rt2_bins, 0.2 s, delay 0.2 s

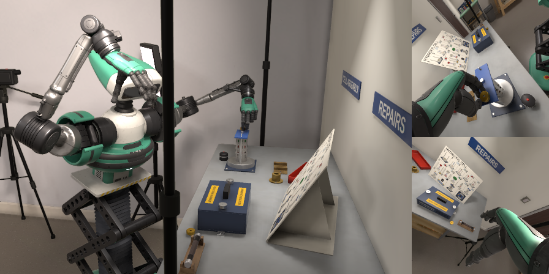R 436 -242 423, 0 -1 -100, 91 42 -1, 96, tips 15 -12 123, 21 106 124, 4 106 125, -13 107 122, -28 104 102. L 286 532 172, 0 -1 -100, -65 76 -1, 6, tips 4 -39 120, 24 -63 125, 6 -57 123, -10 -43 56, -22 -42 51. Base. Camera 1280 -937 629, -62 74 -28, 76 64 1

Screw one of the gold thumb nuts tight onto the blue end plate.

0 128 128 128 128 128 128 0 128 128 128 128 128 128 128 128 128 128 128 128 128 128 128 128 128 128 127 129 88 255 127 128 129 128 128 128 128 128 128 128 128 128 128 128 128 128 128 128
